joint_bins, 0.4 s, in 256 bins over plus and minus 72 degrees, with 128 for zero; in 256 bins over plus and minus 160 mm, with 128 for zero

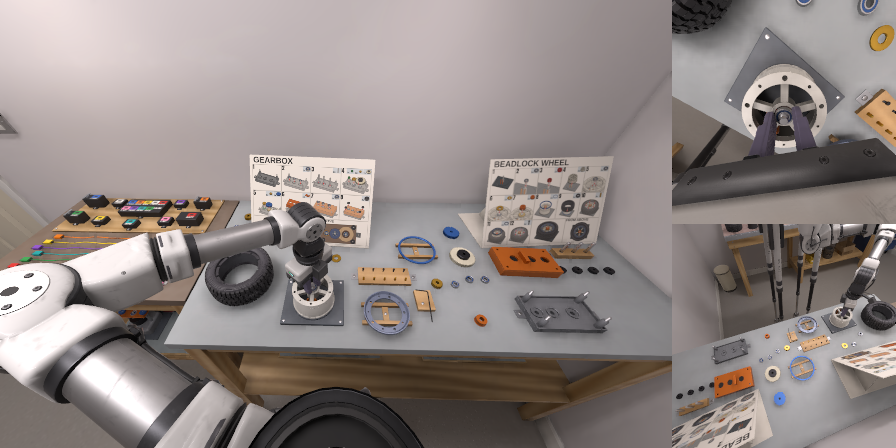R joints -72 102 96 128 84 78 -103, 617 63 84, 0 0 -100, 76 -65 0, 22. Torso joints 689. Base. Head 0 42. Camera 253 0 628, 74 0 -67, 0 -100 0

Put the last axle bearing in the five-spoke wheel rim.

128 128 128 128 128 128 128 87 128 128 128 128 128 128
